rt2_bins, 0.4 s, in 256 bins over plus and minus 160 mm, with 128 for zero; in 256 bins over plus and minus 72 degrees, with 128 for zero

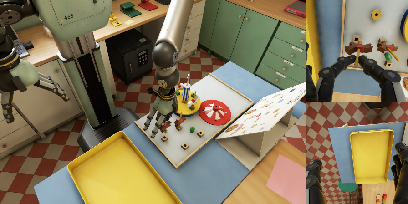R 425 -299 396, 0 0 -100, 0 100 0, 126, tips 0 -75 145, 23 74 147, 0 74 147, -23 74 147. L 576 65 164, 0 0 -100, -7 100 0, 1, tips 0 11 145, 23 -87 140, 0 -8 148, -23 -90 139. Base. Camera 913 -256 811, -52 40 -76, 62 78 -2

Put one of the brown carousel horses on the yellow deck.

0 128 128 128 128 128 128 0 128 128 128 128 128 128 128 128 128 128 128 128 99 158 164 126 125 171 255 128 128 128 128 128 128 128 128 128 128 128 128 128 128 128
